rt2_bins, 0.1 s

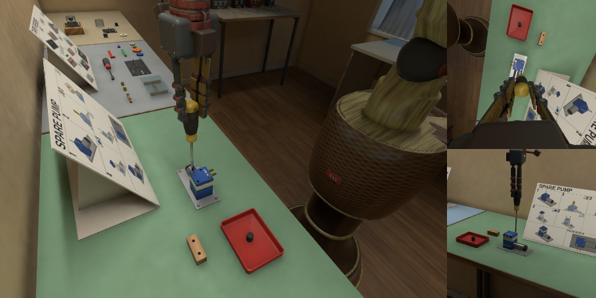R 651 -151 266, 1 -2 -100, 97 24 1, 31. Camera 835 240 533, -44 -62 -66, -85 53 6

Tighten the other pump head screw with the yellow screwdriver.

0 128 128 128 128 128 128 253
